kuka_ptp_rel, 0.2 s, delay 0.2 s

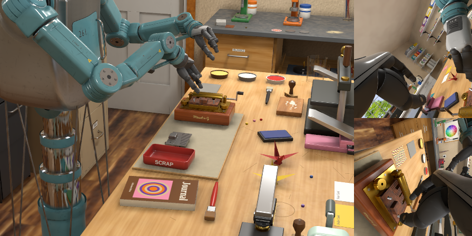R joints 45 1 -64 91 24 -61 -30, 457 137 127, 57 0 -82, 0 100 0, 21, tips 15 22 124, 16 71 126, 6 44 74. L joints 3 40 5 107 105 -45 -70, 483 260 216, 59 -45 -67, -36 60 -72, 20, tips 15 -22 124, 15 -72 125, 6 -43 74. Torso joints 425. Base. Camera 843 -1717 755, -22 90 -36, 97 25 2

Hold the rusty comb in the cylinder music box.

R: PTP_REL {A1 -0.37, A2 -0.28, A3 -0.33, A4 -3.05, A5 0.21, A6 2.84, A7 -1.12}
R: GRIP(20.4)
L: GRIP(19.9)
